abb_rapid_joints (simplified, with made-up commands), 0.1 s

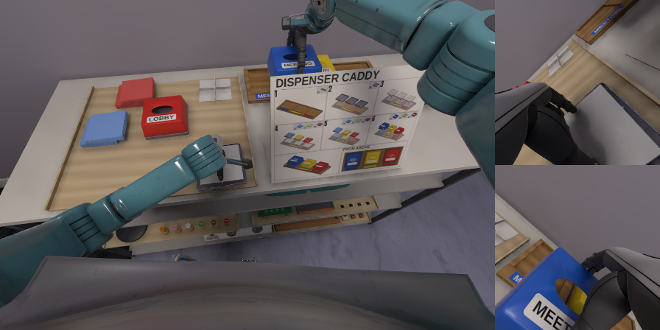R joints 94 10 -94 42 73 -54 32, 709 -116 206, 0 0 -100, 99 12 0, 96, tips 16 -23 117, 21 115 119, 4 115 121. L joints 31 21 -55 113 -2 -95 67, 442 102 40, 2 0 -100, -98 -21 -2, 63, tips 15 7 125, 15 -100 125, 7 -43 74. Torso joints 346. Base. Camera 122 3 566, 51 2 -86, 4 -100 0
T_ROB_R: MoveAbsJ [94.4,10.2,-93.9,42.3,73.5,-53.7,32.1], v10, fine, tool0;
T_ROB_R: g_MoveTo 96.0;
T_ROB_R: Set_thumb [15.5,-22.6,117.2];
T_ROB_R: Set_index [21.3,115.2,119.2];
T_ROB_R: Set_middle [4.1,115.3,121.0];
T_ROB_L: MoveAbsJ [30.6,21.3,-54.8,113.0,-2.3,-94.9,67.1], v10, fine, tool0;
T_ROB_L: g_MoveTo 63.2;
T_ROB_L: Set_thumb [14.6,6.6,124.5];
T_ROB_L: Set_index [15.2,-99.8,125.5];
T_ROB_L: Set_middle [6.6,-43.2,73.9];
Set_torso [345.9];
Set_base [0.0,0.0,0.0];

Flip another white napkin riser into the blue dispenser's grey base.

T_ROB_R: MoveAbsJ [94.4,10.2,-93.8,42.3,73.5,-53.7,32.1], v10, fine, tool0;
T_ROB_R: Set_thumb [14.8,-19.5,118.2];
T_ROB_R: Set_index [20.7,108.9,121.6];
T_ROB_R: Set_middle [4.1,109.3,122.9];
T_ROB_L: MoveAbsJ [30.0,20.6,-54.8,112.9,-3.8,-96.3,68.6], v40, fine, tool0;
T_ROB_L: g_MoveTo 62.9;
T_ROB_L: Set_thumb [15.3,6.6,124.6];
T_ROB_L: Set_middle [6.6,-43.3,73.7];
Set_base [0.1,0.0,0.0];
